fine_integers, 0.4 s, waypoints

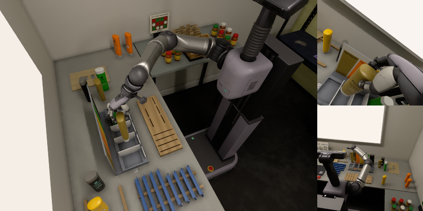R 643 12 283, 3 26 -97, 99 -16 -1, 28, tips 14 20 104, 20 60 105, 6 60 105, -8 37 46. Base. Camera 677 472 955, -24 -55 -80, -92 39 1
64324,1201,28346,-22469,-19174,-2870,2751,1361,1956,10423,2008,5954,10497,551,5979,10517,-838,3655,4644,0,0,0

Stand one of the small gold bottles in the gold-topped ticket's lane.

66185,7642,21688,-20821,-20720,-2818,1301,1645,4659,9419,1868,4572,10103,493,4498,10010,-836,3658,4636,5,4,1
